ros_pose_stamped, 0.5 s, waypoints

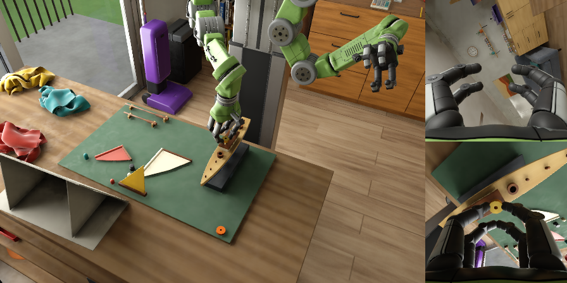R 472 95 165, -3 -6 -100, 87 -50 0, 17, tips 19 -16 146, 18 16 146, -18 6 142, -18 -5 142. L 342 481 436, 100 0 -9, -8 50 -86, 46, tips 18 31 131, 18 -31 131, -18 -31 131, -18 31 131. Base. Camera 1239 441 935, -65 -32 -69, -46 89 1
right_pose: {position: {x: 0.4719, y: 0.0949, z: 0.1653}, orientation: {x: 0.865, y: 0.500, z: -0.030, w: 0.019}}
right_gripper: {position: 0.0170}
right_thumb: {thumb_x: 0.0186, thumb_y: -0.0165, thumb_z: 0.1459}
right_index: {index_x: 0.0184, index_y: 0.0165, index_z: 0.1458}
right_middle: {middle_x: -0.0184, middle_y: 0.0057, middle_z: 0.1420}
right_ring: {ring_x: -0.0184, ring_y: -0.0051, ring_z: 0.1422}
left_pose: {position: {x: 0.3420, y: 0.4808, z: 0.4363}, orientation: {x: -0.371, y: 0.640, z: -0.338, w: 0.582}}
left_gripper: {position: 0.0461}
left_thumb: {thumb_x: 0.0180, thumb_y: 0.0312, thumb_z: 0.1306}
left_index: {index_x: 0.0184, index_y: -0.0309, index_z: 0.1309}
left_middle: {middle_x: -0.0184, middle_y: -0.0305, middle_z: 0.1307}
left_ring: {ring_x: -0.0184, ring_y: 0.0307, ring_z: 0.1306}
base: {forward: 0.0000, left: 0.0000, turn_left: 0.000}

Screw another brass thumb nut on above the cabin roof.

right_pose: {position: {x: 0.4710, y: 0.0969, z: 0.1627}, orientation: {x: 0.865, y: 0.500, z: -0.030, w: 0.019}}
right_gripper: {position: 0.0017}
right_thumb: {thumb_x: 0.0190, thumb_y: 0.0015, thumb_z: 0.1378}
right_index: {index_x: 0.0174, index_y: -0.0085, index_z: 0.1338}
right_middle: {middle_x: -0.0184, middle_y: -0.0073, middle_z: 0.1350}
right_ring: {ring_x: -0.0184, ring_y: 0.0085, ring_z: 0.1350}
left_pose: {position: {x: 0.3421, y: 0.4807, z: 0.4362}, orientation: {x: -0.372, y: 0.640, z: -0.338, w: 0.582}}
left_gripper: {position: 0.0460}
left_thumb: {thumb_x: 0.0181, thumb_y: 0.0312, thumb_z: 0.1306}
left_index: {index_x: 0.0184, index_y: -0.0309, index_z: 0.1310}
left_middle: {middle_x: -0.0184, middle_y: -0.0301, middle_z: 0.1306}
left_ring: {ring_x: -0.0184, ring_y: 0.0307, ring_z: 0.1307}
base: {forward: 0.0000, left: -0.0001, turn_left: 0.000}
